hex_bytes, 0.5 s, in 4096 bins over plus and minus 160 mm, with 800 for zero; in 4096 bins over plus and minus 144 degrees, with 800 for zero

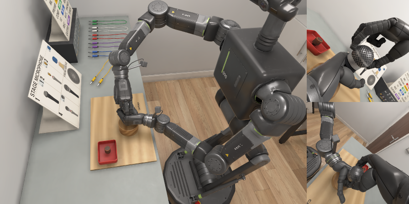R -79 772 659, 0 100 0, 19 0 -98, 50, tips 15 14 124, 23 79 125, 7 79 126, -10 43 56, -22 42 51. L -121 824 707, -65 -8 75, 76 0 65, 11, tips 15 -16 124, 18 -45 86, 5 -38 71, -10 -34 65, -20 -32 63. Base. Camera 951, 4 74 67, 100 -5 0

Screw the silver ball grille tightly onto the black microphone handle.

7F87FA7FE8018026395077FF79F80080486C8007F186E8038057E08367F77FD81E800800800800800800E01800800800800800800800800800800800800800800800800800800
